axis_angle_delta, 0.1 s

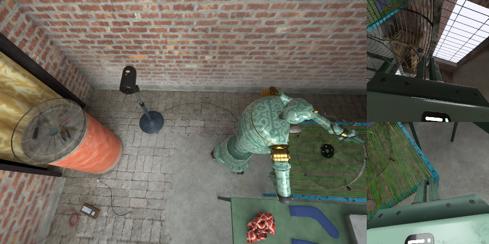R 318 -385 713, 67 -25 -70, -34 -94 1, 9. L 742 -58 1121, 90 -43 -9, 10 1 99, 9. Base. Camera -528 -523 2359, -7 40 -91, 100 8 -4

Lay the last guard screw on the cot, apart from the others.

right position: 3.0 2.9 2.2; rotation: -0.18 -0.14 -0.97 2.1; gripper: 0.0
left position: -0.1 0.1 0.2; rotation: -0.01 -1.00 -0.01 0.6; gripper: 0.0
base: 0.0 0.0 0.0
